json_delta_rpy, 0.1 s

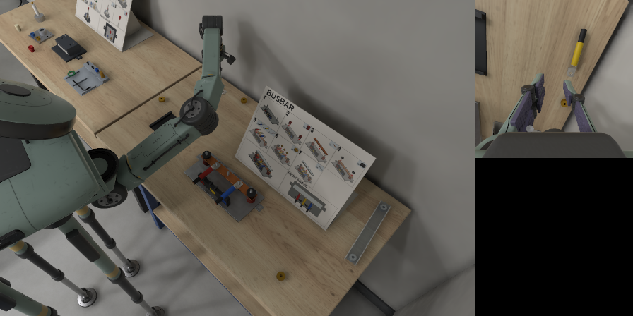R 778 237 107, -1 0 -100, 88 47 -1, 35. Base. Camera 241 -697 1086, 33 47 -82, 82 -57 0

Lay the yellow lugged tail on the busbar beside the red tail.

{"arm": {"position": {"x": 7.0, "y": 12.9, "z": -13.5}, "rotation": {"roll": 0.0, "pitch": 0.0, "yaw": -2.2}}}
